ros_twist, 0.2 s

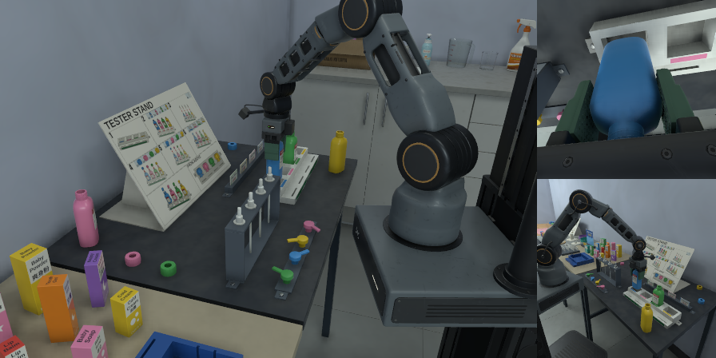R 354 -369 135, 0 0 -100, -31 -95 0, 55. Base. Camera 404 788 609, -3 -90 -44, -100 2 2

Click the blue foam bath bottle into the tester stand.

twist: {linear: {x: -0.007, y: 0.004, z: -0.021}, angular: {x: 0.01, y: -0.05, z: -0.02}}
gripper: {position: 0.048}
cmd_vel: {linear: {x: 0.000, y: 0.000}, angular: {z: 0.00}}
